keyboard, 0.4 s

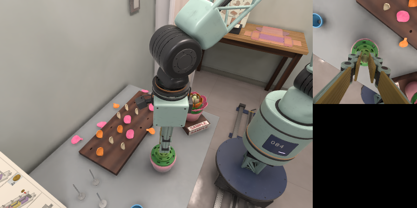R 40 501 336, 0 100 1, 1 -1 100, 20. Camera 636, 2 68 73, 100 -3 0

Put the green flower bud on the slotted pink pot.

> f9 w1 x1
